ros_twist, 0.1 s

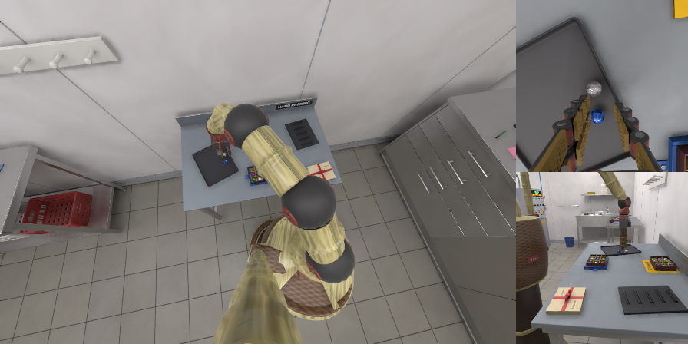R 451 516 57, -1 -1 -100, 35 -94 0, 33. Base. Camera 32 213 998, 35 8 -93, 24 -97 0

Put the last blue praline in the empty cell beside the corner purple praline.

twist: {linear: {x: -0.025, y: 0.003, z: 0.000}, angular: {x: 0.00, y: 0.00, z: 0.00}}
gripper: {position: 0.033}
cmd_vel: {linear: {x: 0.000, y: 0.000}, angular: {z: 0.00}}
